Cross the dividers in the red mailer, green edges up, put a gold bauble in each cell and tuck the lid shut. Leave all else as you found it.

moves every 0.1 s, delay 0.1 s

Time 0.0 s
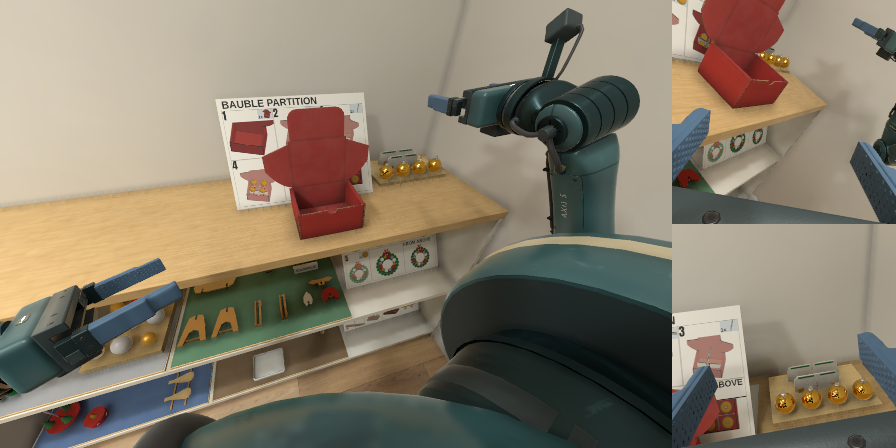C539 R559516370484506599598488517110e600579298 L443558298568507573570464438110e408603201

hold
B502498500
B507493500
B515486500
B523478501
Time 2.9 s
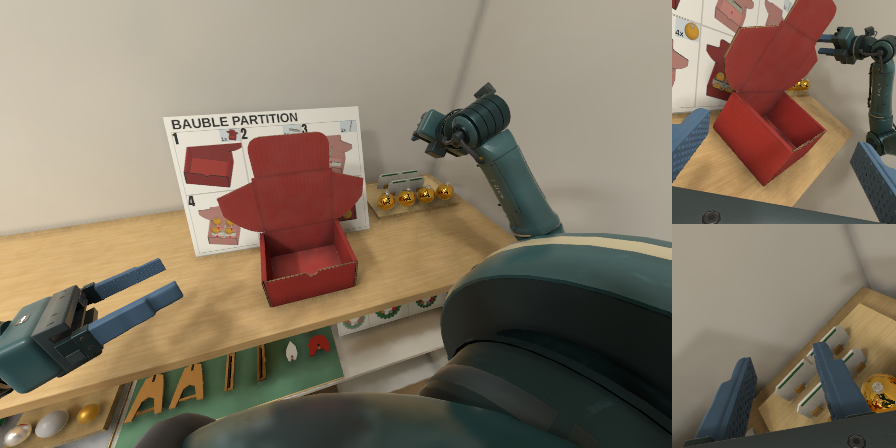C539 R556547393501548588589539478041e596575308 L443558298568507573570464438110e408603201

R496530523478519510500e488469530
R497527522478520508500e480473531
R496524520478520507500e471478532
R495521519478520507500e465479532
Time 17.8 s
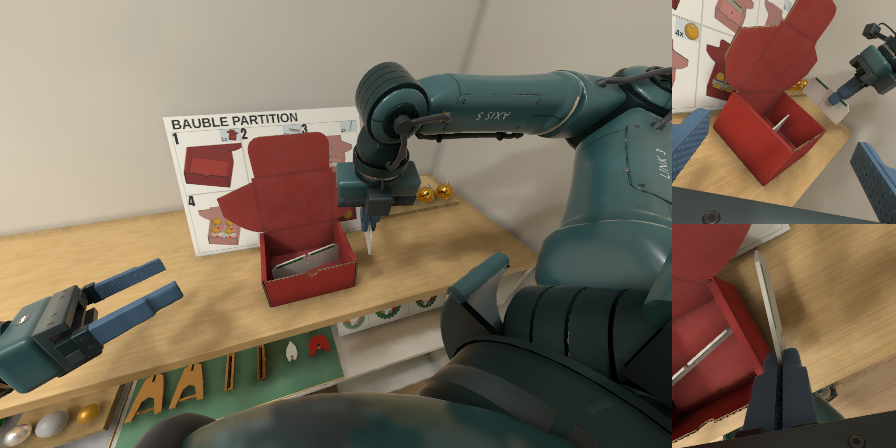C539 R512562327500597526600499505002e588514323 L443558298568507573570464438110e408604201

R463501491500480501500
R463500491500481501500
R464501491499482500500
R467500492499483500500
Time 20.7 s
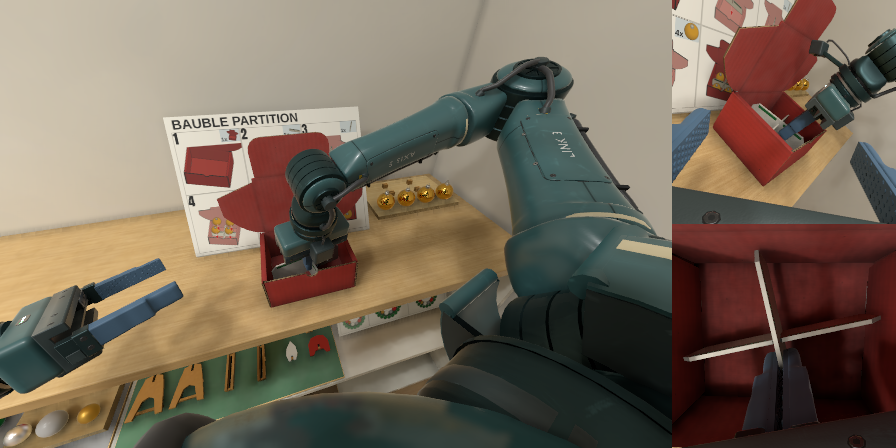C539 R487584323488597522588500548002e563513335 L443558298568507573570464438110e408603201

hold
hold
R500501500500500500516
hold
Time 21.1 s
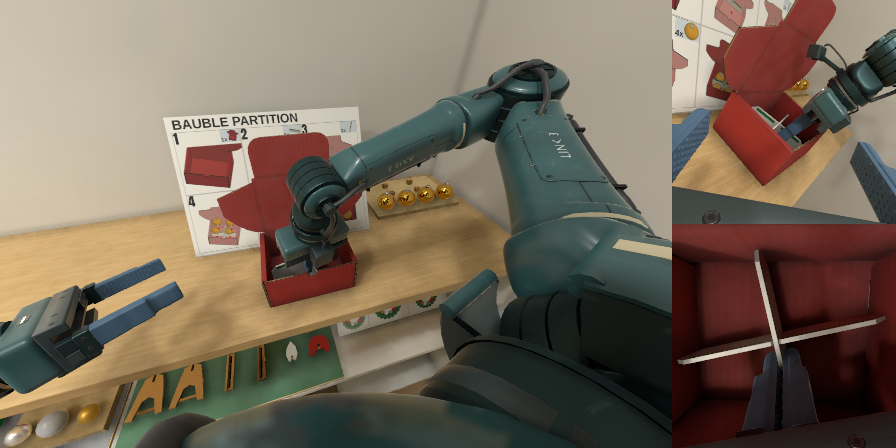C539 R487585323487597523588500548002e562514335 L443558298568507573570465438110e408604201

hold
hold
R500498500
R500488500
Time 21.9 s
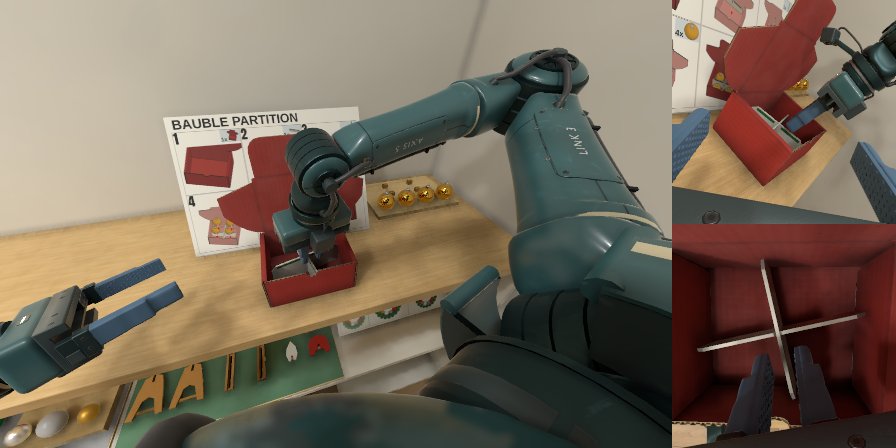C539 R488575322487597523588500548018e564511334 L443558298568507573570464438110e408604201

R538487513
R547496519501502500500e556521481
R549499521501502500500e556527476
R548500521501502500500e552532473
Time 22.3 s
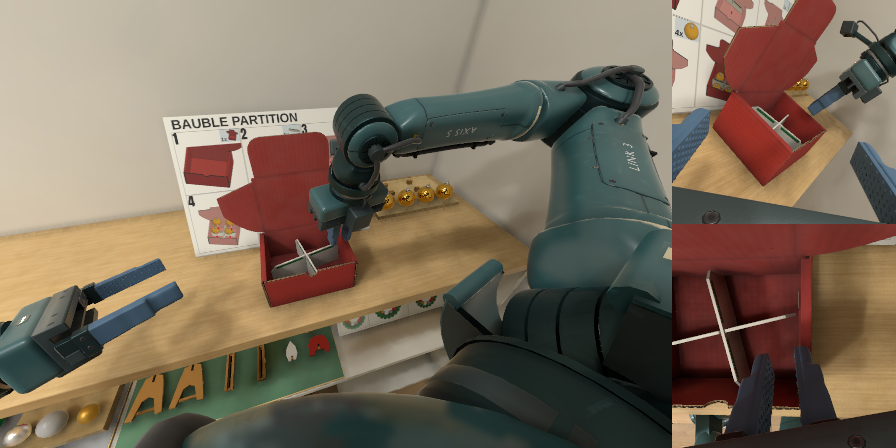C539 R503569328487596524589500546018e581515328 L443558298568507573570464438110e408603201

R548501523501502500500
R546500527502502500500
R541500532502503500508
R535500540502503500500
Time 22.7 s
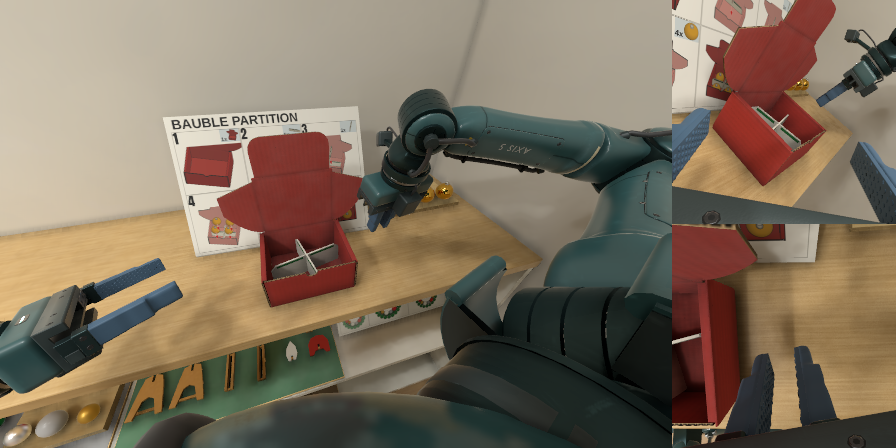C539 R523569338487596526590501544018e601529316 L443558298568507573570465438110e408603201

R528500546503503501500
R519500550504502501500
R512500552504502501500
R509500553503503501500
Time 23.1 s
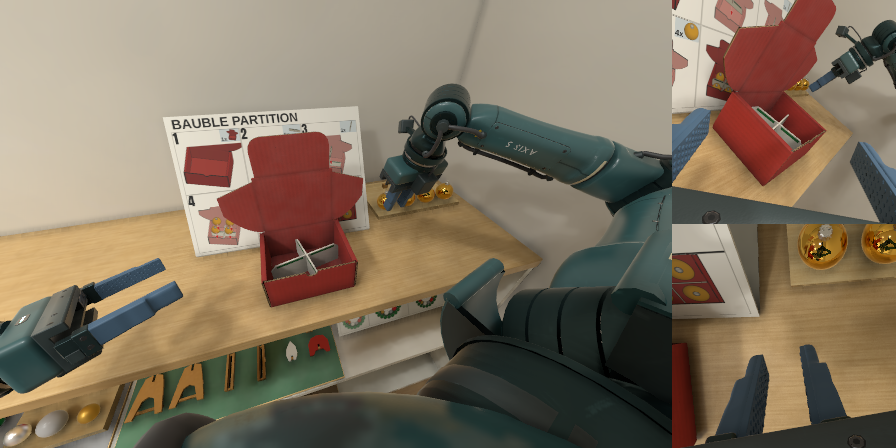C539 R533569357486594530591501541026e607536310 L443558298568507573570465438110e408603201

R507499552503503501500
R506499544503502500500
R504500532503501500500
R502499518
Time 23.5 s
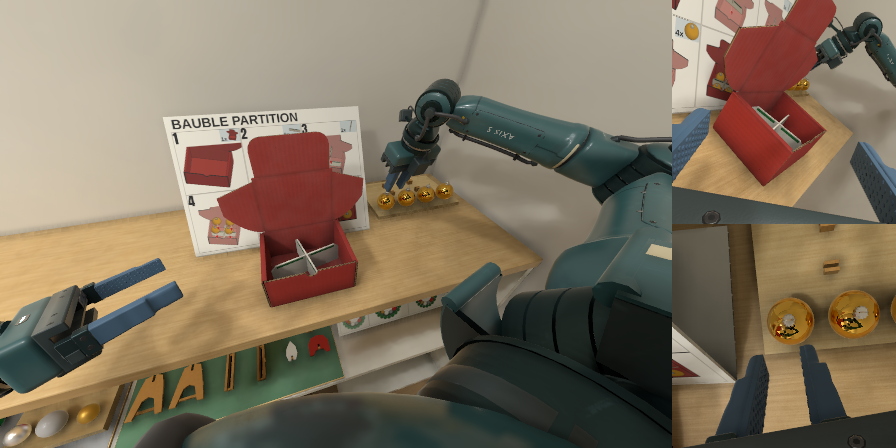C539 R537569376486593533593500538026e603533313 L443558298568507573570464438110e408603201

R500500507
hold
R499500500
hold
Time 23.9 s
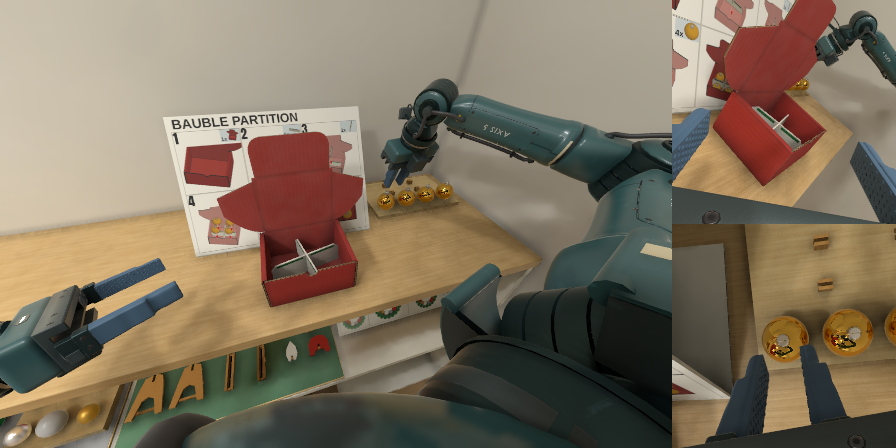C539 R537569379486593534593500538026e602532315 L443558298568507573570464438110e408603201

hold
hold
R499500500
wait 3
R499510504
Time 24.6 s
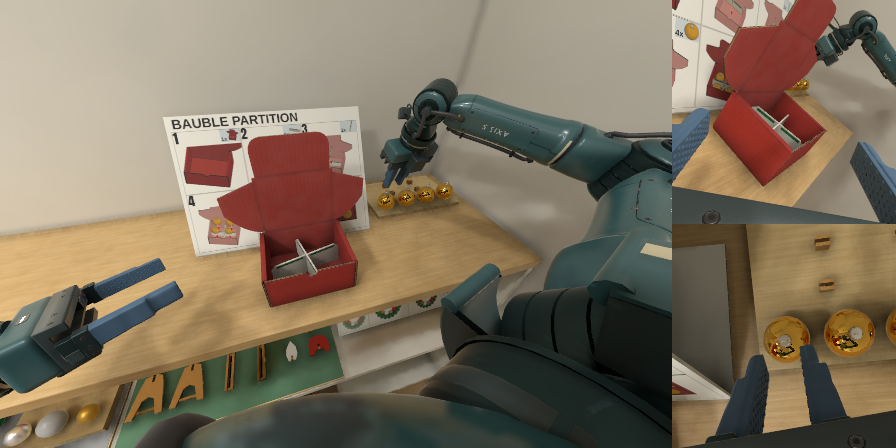C539 R536568379486593534593500538026e602532315 L443558298568507573570464438110e408603201

R497520508
R496523509
R497517507e496497503
R499510504e499497501
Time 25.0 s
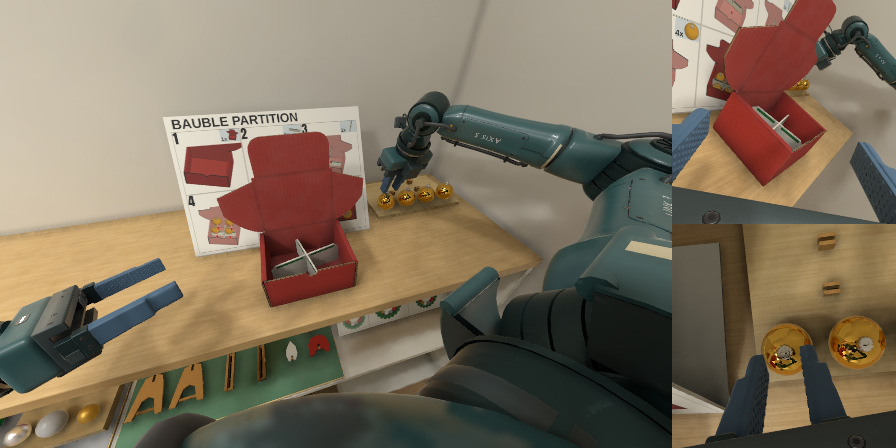C539 R535575381486593534593500538026e601532316 L443558298568507573570464438110e408603201

hold
hold
R500499500500500500474
hold
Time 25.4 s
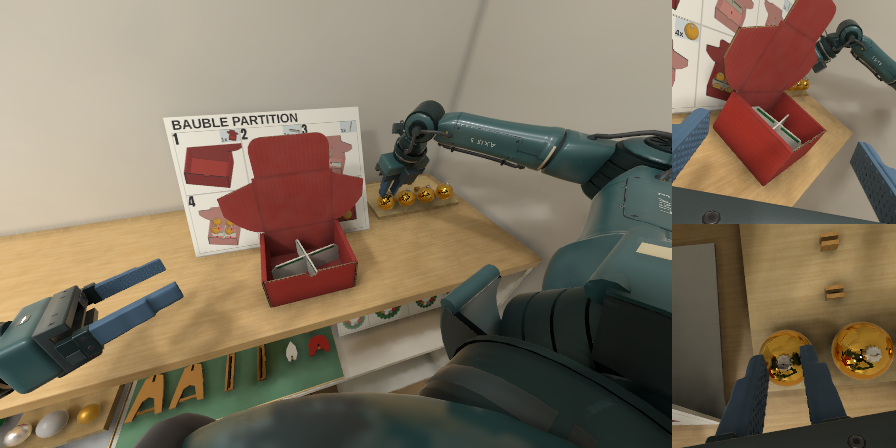C539 R535578382486593534593500538026e601532316 L443559298568507573570465438110e408604201

hold
hold
hold
hold
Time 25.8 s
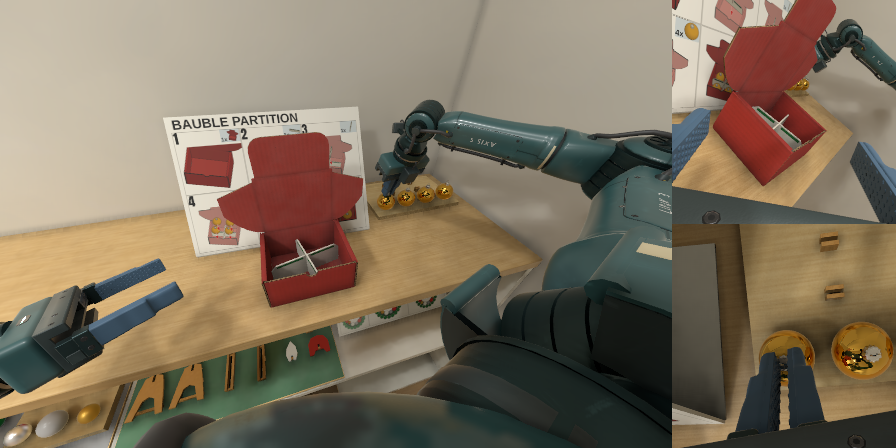C539 R535577383486593534593500538008e601531316 L443559298568507573570464438110e408604201

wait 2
R500488496
R500476490
R500468477
R499468465499500500500
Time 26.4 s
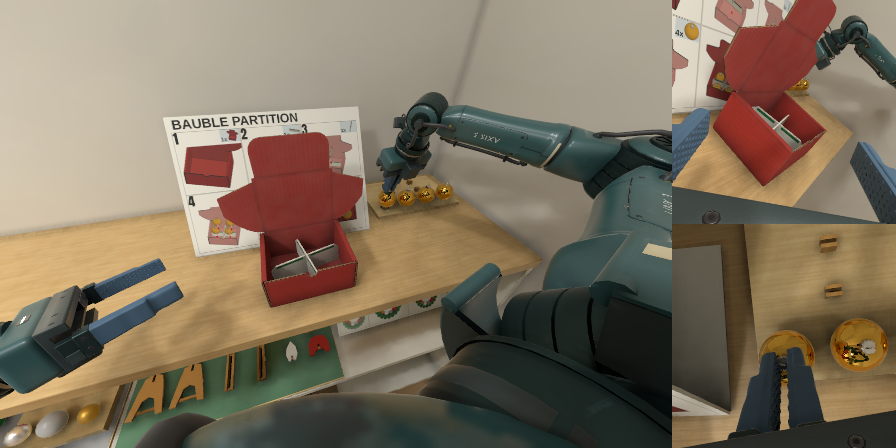C539 R535572381486593535593500538007e601531316 L443558298568507573570464438110e408604201

R496473455498500499500
R491481451
R488488449498500499500
R485492448497499499500
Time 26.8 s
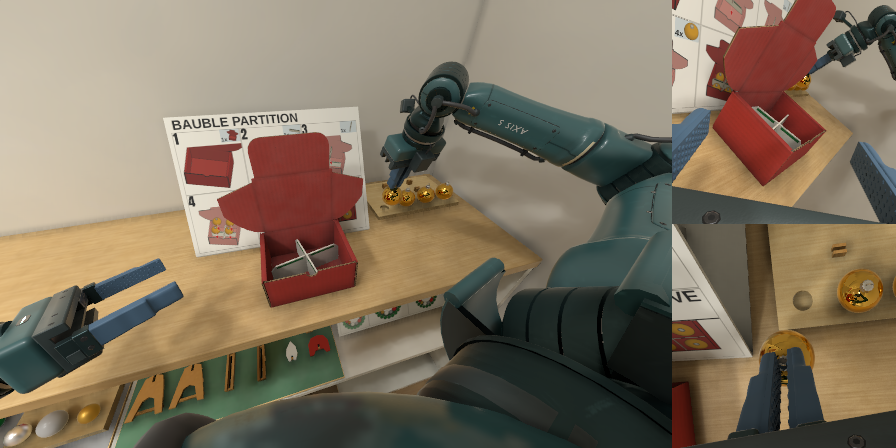C539 R533561364487593534593500538007e604533312 L443558298568507573570464438110e408604201

R480494450
R473495452
R464497460500500501500e481474516
R457498467502500501500e473463520
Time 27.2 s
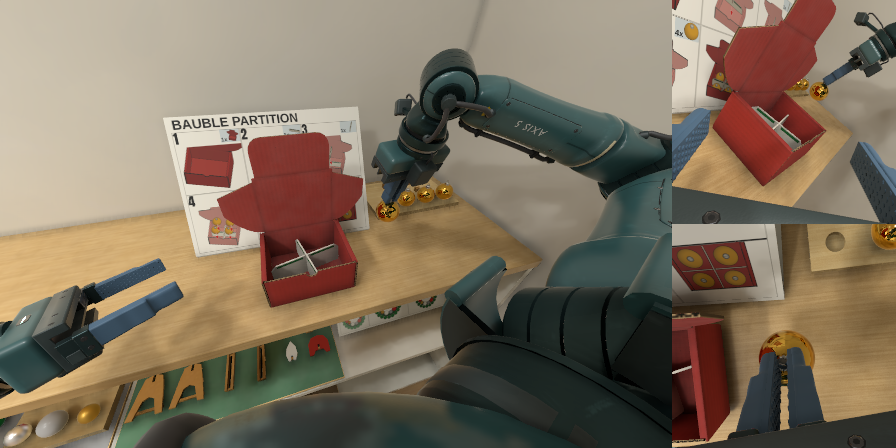C539 R525558343487594532592500538007e603530314 L443558298568507573570464438110e408604201

R451499477503499502500e462460523
R447500484503499502500
R445501488503499502500
R445500490504500503500
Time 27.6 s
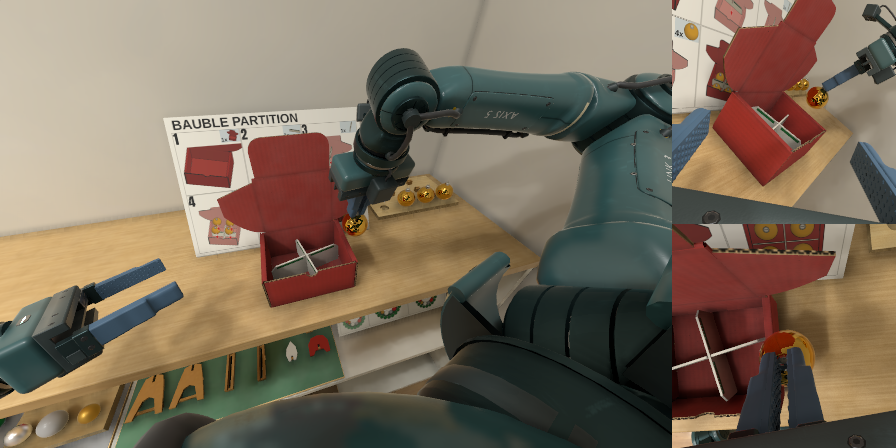C539 R506558333486592535592499539007e588514324 L443559298568507573570465438110e408604201

R444500490505500503500e441471513
R447500490505499503500e443475508
R455501491504499502500e451482504
R466501494
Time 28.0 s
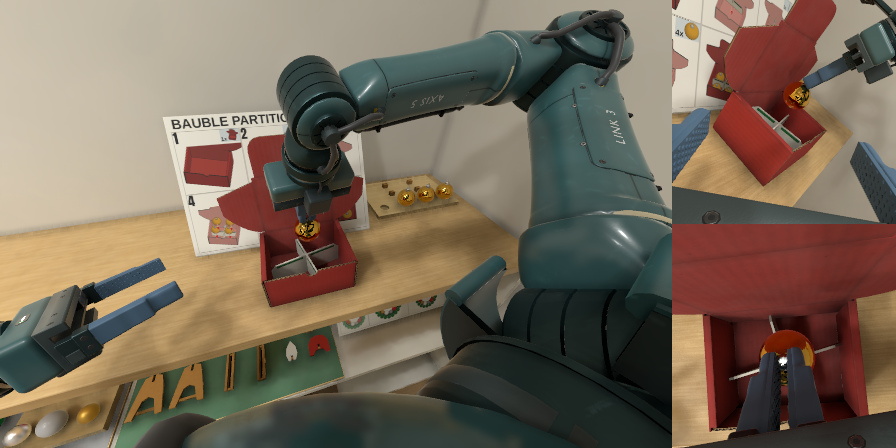C539 R484557328483590541592499539007e564502330 L443558298568507573570464438110e408603201

R481501497501500501500
hold
hold
hold
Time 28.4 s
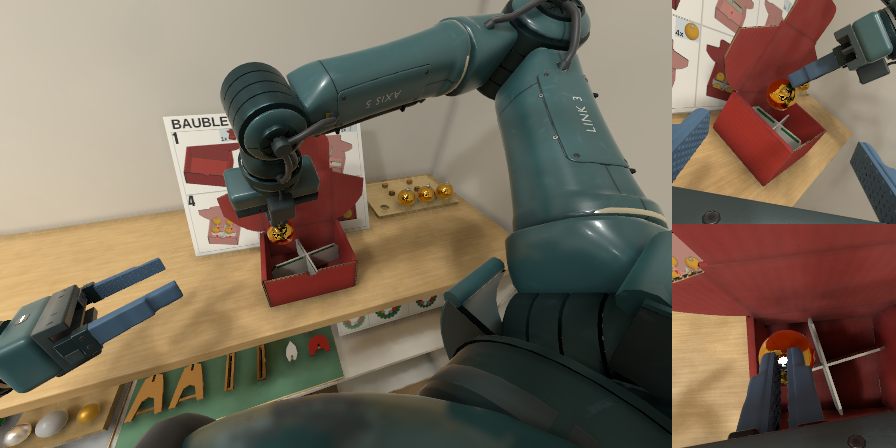C539 R474558327482588543592500539007e553499330 L443558298568507573570464438110e408603201

hold
hold
R501500501
hold
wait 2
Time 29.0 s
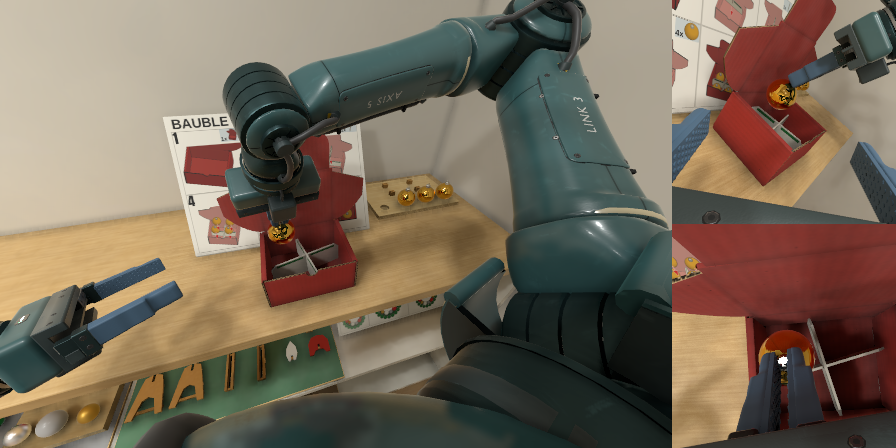C539 R475558327482588543592500539007e554499330 L443558298568507573570464438110e408603201

R499511505
R498522509
R498531508
R499531503
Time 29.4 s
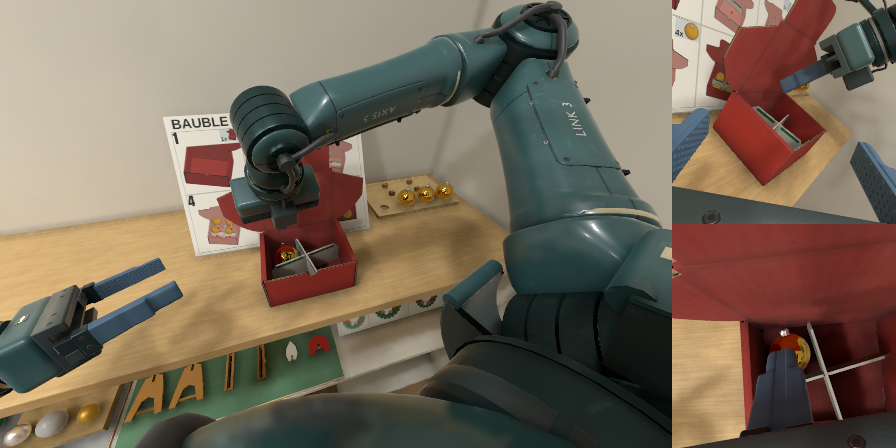C539 R474563329482588543592500539000e553501332 L443558298568507573570464438110e408603201

R500520500
hold
hold
R512492500
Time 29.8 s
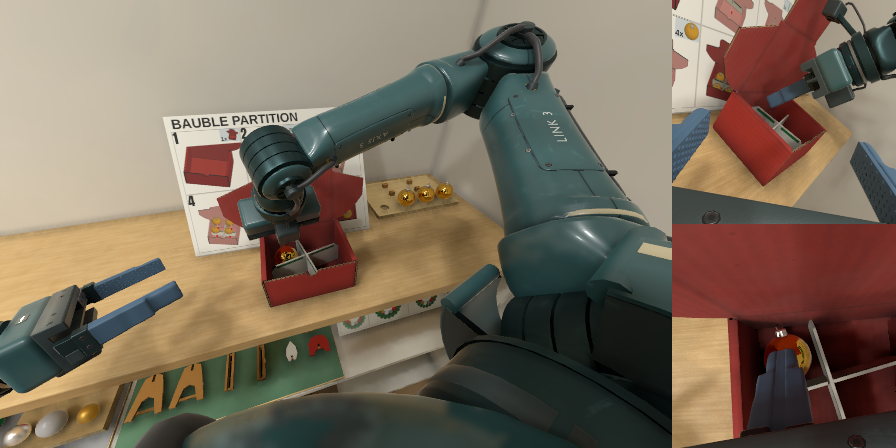C539 R474570330482588543592500539000e551505334 L443558298568507573570465438110e408603201

R526485500499500499500
R541488503497501499500
R549496506495501498500
R554500509495501498500
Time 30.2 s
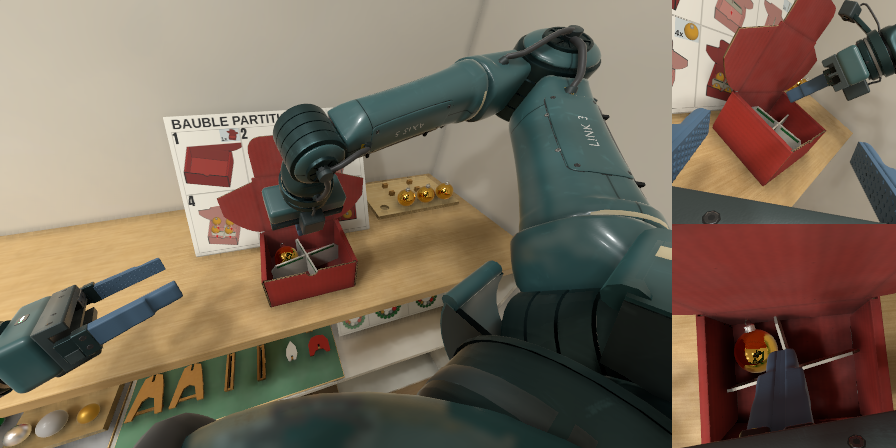C539 R486566330483590541592500539000e563506332 L443558298568507573570464438110e408603201

R554500509495501498500
R554500509495501498500e558529475
R554500511496501498500
R551500516497501498500
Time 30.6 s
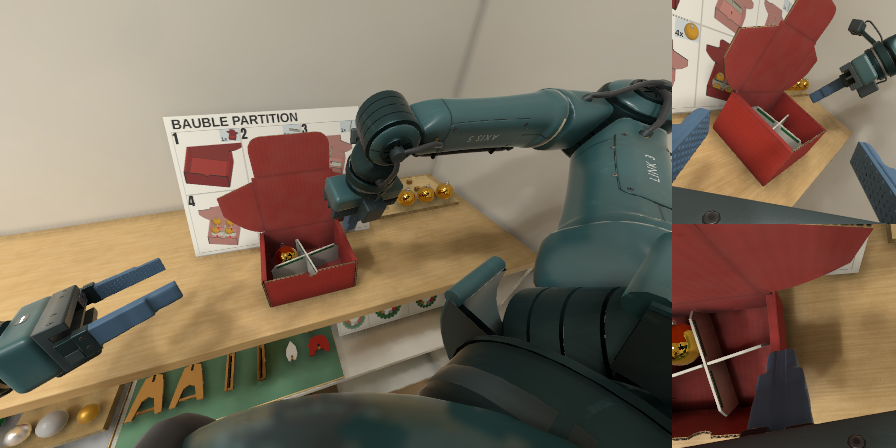C539 R508566334485593535593501538000e588518324 L443558298568507573570464438110e408604201

R549501522497501498526
R544501531498502498500
R540501537
R535501544
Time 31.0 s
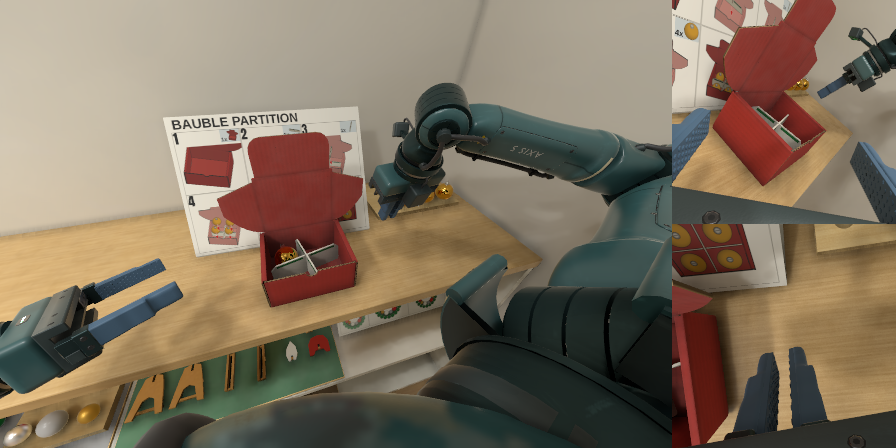C539 R528567344487594532593500536015e605533312 L443558298568507573570464438110e408604201

R531502547501502500500
R527502548502502500500
R526501548503502500500
R527501549
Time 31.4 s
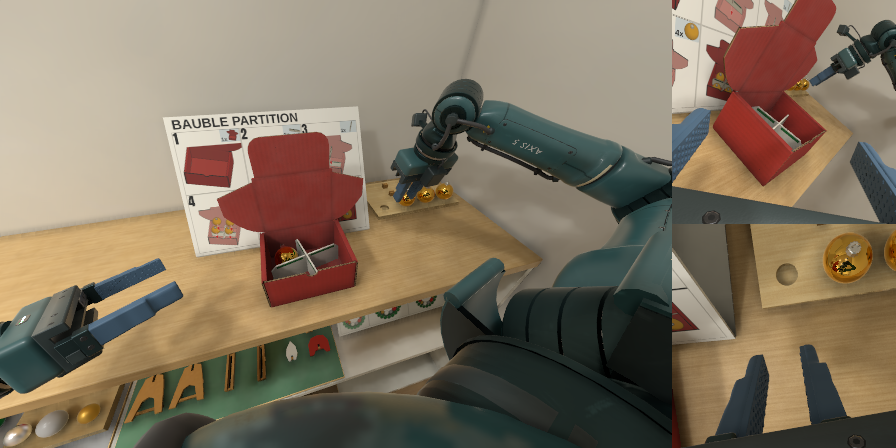C539 R541567363488594533594500534026e608538307 L443558298568507573570464438110e408604201

R526501548502501501500
R522501540502501501500
R516501531503501500500
R508500518
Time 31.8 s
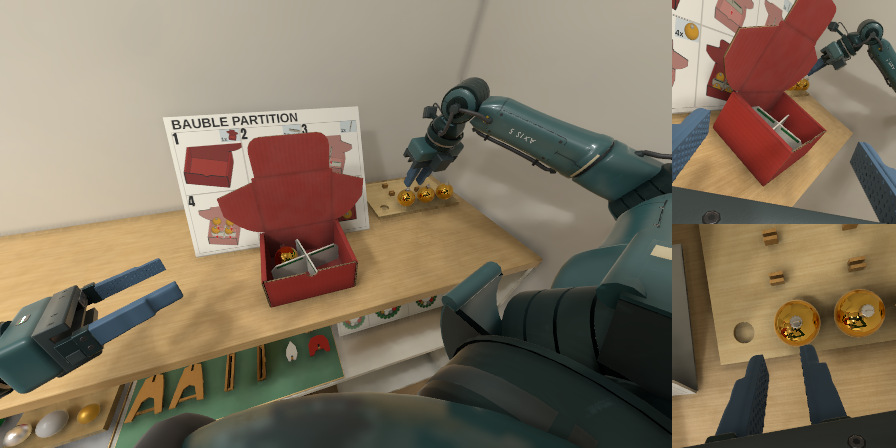C539 R551568380487593535594501533026e608537308 L443558298568507573570465438110e408604201

hold
hold
R500500500
R500502501
R499511504
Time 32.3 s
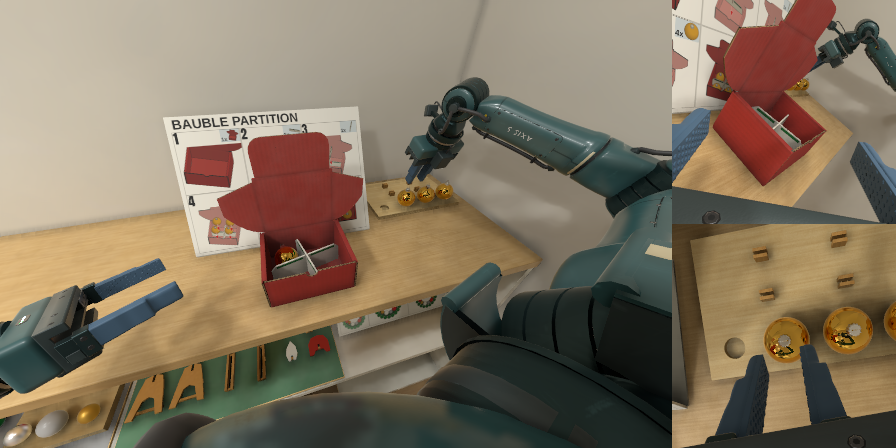C539 R552568383488592537594500533026e607536309 L443558298568507573570464438110e408604201

R498521508
R497524509
R498519507
R499510504
